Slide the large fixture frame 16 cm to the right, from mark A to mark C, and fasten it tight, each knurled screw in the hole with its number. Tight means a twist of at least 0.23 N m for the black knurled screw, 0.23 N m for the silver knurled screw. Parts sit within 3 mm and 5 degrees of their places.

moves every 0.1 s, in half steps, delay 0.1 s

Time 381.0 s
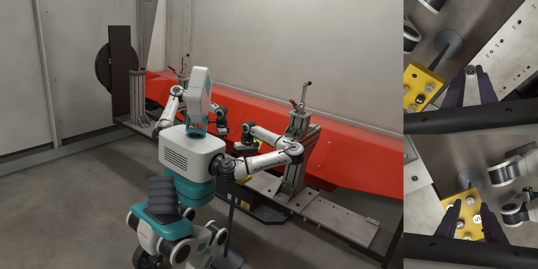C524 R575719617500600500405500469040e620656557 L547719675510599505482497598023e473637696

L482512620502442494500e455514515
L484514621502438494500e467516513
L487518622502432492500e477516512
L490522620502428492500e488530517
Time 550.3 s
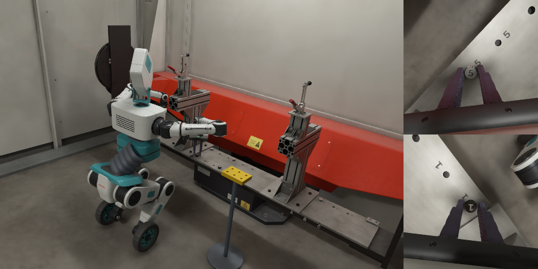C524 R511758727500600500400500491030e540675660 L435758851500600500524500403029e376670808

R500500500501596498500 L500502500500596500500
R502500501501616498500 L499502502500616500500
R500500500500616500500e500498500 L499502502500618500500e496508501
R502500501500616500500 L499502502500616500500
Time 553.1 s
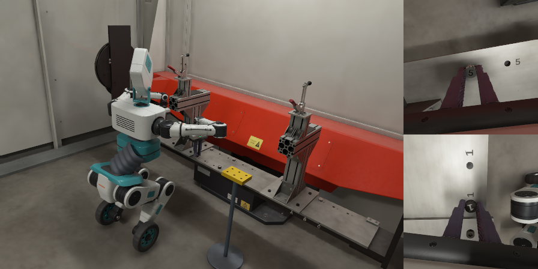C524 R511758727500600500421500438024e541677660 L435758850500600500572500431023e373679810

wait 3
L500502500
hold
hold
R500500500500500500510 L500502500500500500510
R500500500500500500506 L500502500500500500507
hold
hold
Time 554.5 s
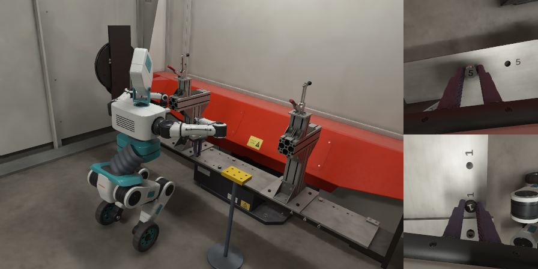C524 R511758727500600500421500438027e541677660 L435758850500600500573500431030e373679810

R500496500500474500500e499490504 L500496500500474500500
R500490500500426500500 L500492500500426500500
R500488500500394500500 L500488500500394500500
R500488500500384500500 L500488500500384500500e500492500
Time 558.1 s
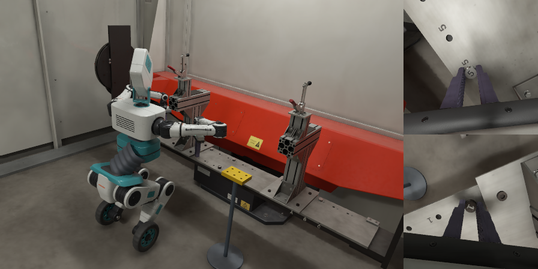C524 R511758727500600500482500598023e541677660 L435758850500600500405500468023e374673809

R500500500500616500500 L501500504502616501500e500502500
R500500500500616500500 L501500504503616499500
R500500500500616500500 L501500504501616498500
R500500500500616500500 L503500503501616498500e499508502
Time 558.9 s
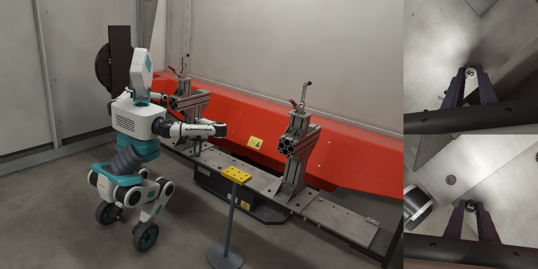C524 R511759727500600500600500496023e541677660 L434759850500600500490500599023e373676810

R500500500500618500500 L504500501500616500500e501502498
R500500500500618500500 L504500501500618500500
R500500500500616500500 L502500501501618498500
R500500500500616500500e500496500 L502500501501616498500e499504502
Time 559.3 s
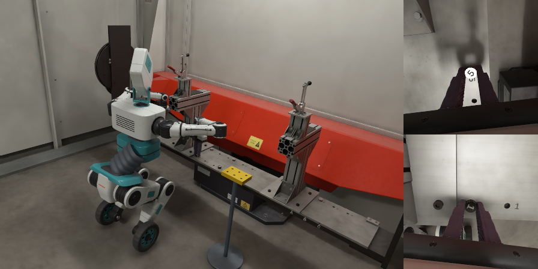C524 R511759727500600500558500419023e541678660 L434759850499600500571501570023e373678810

R500500500500616500500 L503500499500616500500
R502500501500616500500 L503500499500616500500e500502500
R502500501500616500500 L501500498500616500500
R500500500501616498500 L500500500500616500500
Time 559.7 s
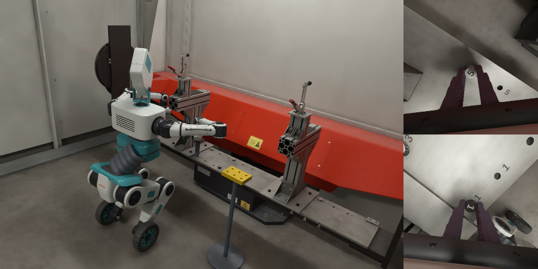C524 R511759727500600500473500404023e541677660 L435759851500600500599500488023e373679810

R500500500501590498500 L500500500500590500500e498502499
R500500500500542500500e499498502 L500500500500542500500
R502500501500510500500
hold
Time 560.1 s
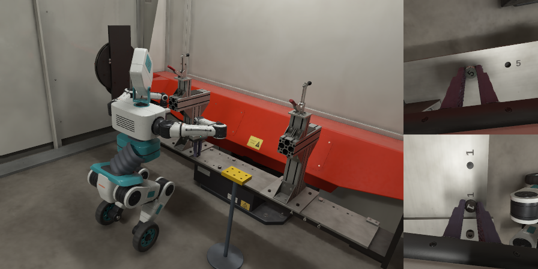C524 R511759727500600500422500438023e541678660 L435759850500600500573500432023e373679810

L500500500500500500500
R500500500500500500510 L500500500500500500510
R500500500500500500507 L500500500500500500507
hold
hold
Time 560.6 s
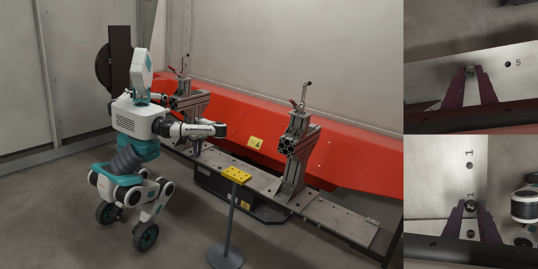C524 R511759727500600500421500438033e541678660 L435759850500600500573500431023e373679810

hold
hold
R500496500500472500500 L500496500500474500500
R500490500500426500500 L500490500500426500500
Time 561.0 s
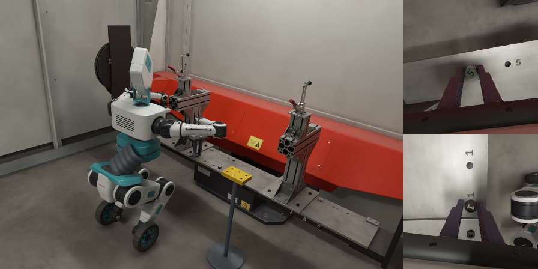C524 R511759727500600500423500436030e541678660 L435759850500600500575500433030e373679810

R500488500500394500500 L500488500500394500500e501488498
R500488500500384500500e498492499 L500488500500384500500e500490500
R500490500500384500500e500486500 L500490500500384500500e501490498
R500496500500384500500 L500496500500384500500e503490499
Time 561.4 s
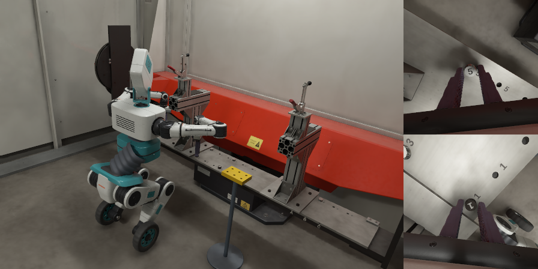C524 R511756728500600500492500400030e541677659 L435756850500600500600500507030e373678810

R501502498500384500500 L500500500500384500500
R500500500500384500500 L500500500500384500500
R500500500500384500500 L500500500500384500500e503492499
R500500500500384500500 L500502500500384500500
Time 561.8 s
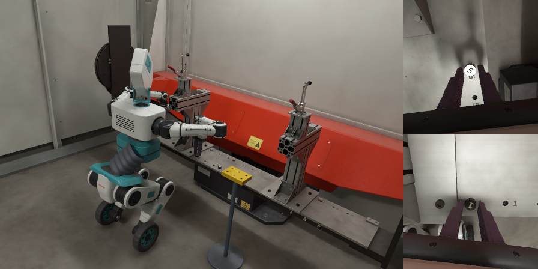C524 R511756727500600500573500432030e541677659 L435756850500600500557500582030e373677810

R500500500500384500500 L500500500500384500500
R500500500500384500500e500496500 L500500500498384499500e501494498
R500500500500384500500 L500500500500384500500
R500500500500384500500 L500500500500384500500
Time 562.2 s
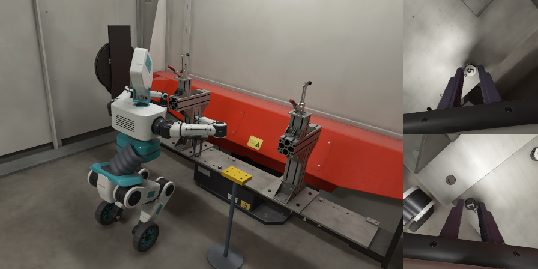C524 R511756727500600500599500514030e541677659 L435756851500600500471500596030e373675809

R500500500500384500500 L500502500500384500500e501494498
R500500500500384500500e499498502 L500500500500382500500
R500500500500384500500 L501498498500384500500
R500500500500382500500 L500498500500384500500
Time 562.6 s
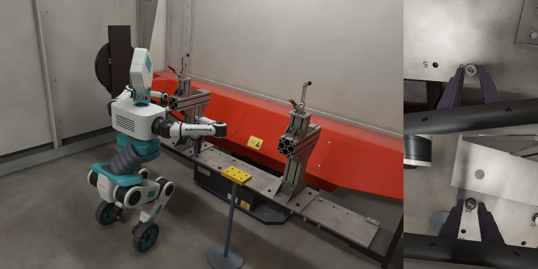C524 R511756727500600500551500586030e541677659 L435756850500600500407500537030e374673809

R500502500500382500500e500498500 L500502500500384500500e503490497
R500504500500384500500 L500504500501384498500
R500506500500384500500 L500506500501384498500
R500508500498384499500e501500504 L500508500500384500500e504498499
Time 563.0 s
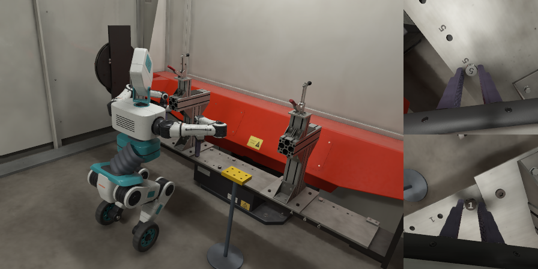C524 R511756727500600500463500593030e541677659 L435756850500600500413500451030e375672809

R500510500498384499500e501498504 L500510500500384500500e507494498
R500508500500384500500e499500502 L500508500500384500500e505492497
R500506500500384500500 L500506500500384500500e507494498
R500504500500384500500 L500502500501384498500
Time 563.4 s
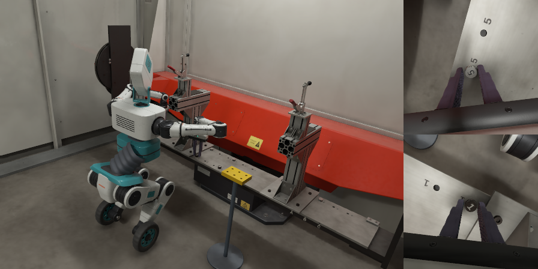C524 R511758727500600500404500530030e541677660 L435758850500600500484500401030e376671809

R500502500500438500484 L500502500500436500484
R500500500500532500500 L500500500500532500500
R500500500500596500500e500498500 L500500500500596500500e496504501
R500500500500616500500 L497500501500616500500
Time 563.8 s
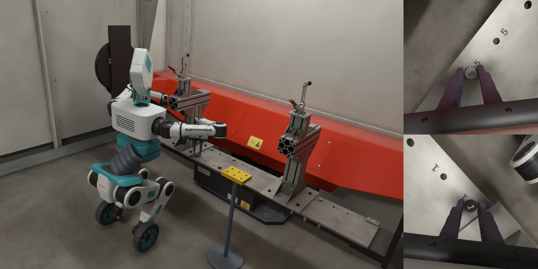C524 R511759727500600500401500515030e541678660 L435759850500600500499500400030e376671809

R500500500500616500500 L499500502500616500500
R500500500500616500500e500498500 L499500502500616500500e497506501
R500500500500616500500 L499500502500616500500
R500500500500616500500 L501500503500616500500
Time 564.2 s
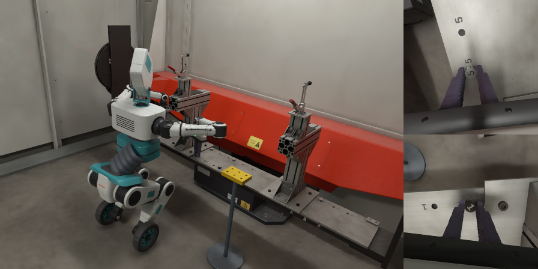C524 R511759727500600500450500587023e541677660 L435759850500600500421500438023e375673809

R500500500500616500500 L501500504500616500500e500508500
R500500500500616500500e500498500 L501500504500616500500
R500500500500616500500 L501500504502616501500
R500500500500618500500 L501500504503616499500
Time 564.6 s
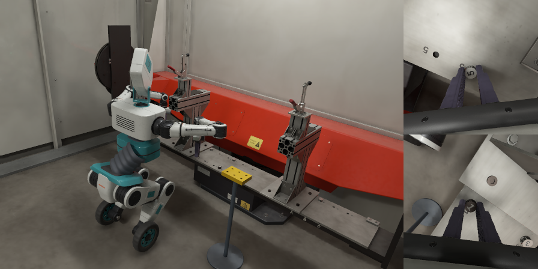C524 R511759727500600500537500593023e541678660 L434759850500600499403500523023e374674809

R500500500500618500500e500500500 L503500503503616499500e497504501
R500500500500616500500 L503500503501616498500
R500500500500616500500 L503500503501616498500
R499500502500616500500e500498500 L503500503501618498500e498500499
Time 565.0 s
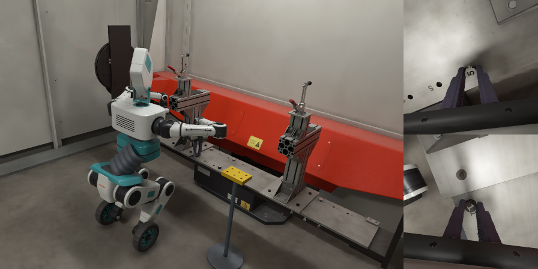C524 R511759727500600500596500529023e541678660 L434759850499600499457500590023e374676809

R499500502500616500500 L503500503501618498500
R502500501500616500500 L504500501501616498500
R502500501500616500500 L504500501501616498500
R502500501501616498500e500498500 L504500501501616498500e498500499
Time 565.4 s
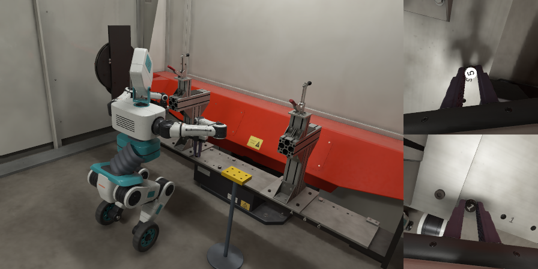C524 R511759727500600500582500443023e541679660 L434759850500600500544501590023e373677810

R502500501501618498500 L504500501501616498500
R502500501500618500500 L502500501500616500500
R502500501500616500500e499498502 L502500501500616500500
R502500501501616498500 L502500501501618498500
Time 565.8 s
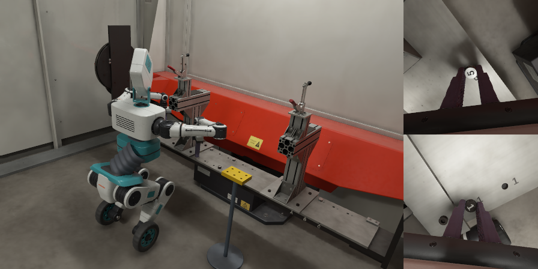C524 R511759727499600500507500400023e541679659 L434759851500600500598500522023e373678810

R502500501501616498500 L502500501500618500500e500504500
R502500501500616500500 L502500501500616500500
R502500501500590500500 L500500500500588500500
R502500501500542500500 L500500500500542500500
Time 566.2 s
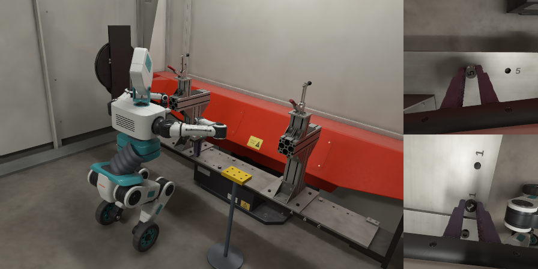C524 R511759727500600500428500430023e541679659 L435759850500600500579500439023e373680810

R502500501500510500500
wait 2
R500500500500500500510 L500500500500500500510
R500500500500500500507 L500500500500500500506
hold
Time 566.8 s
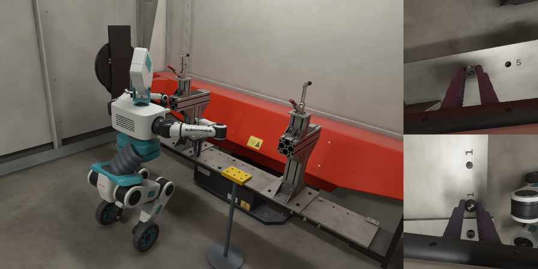C524 R511759727500600500421500439023e541679659 L435759850500600500572500431023e373680810

hold
hold
hold
R500498500500474500500e498500499 L500496500500474500500e500492500
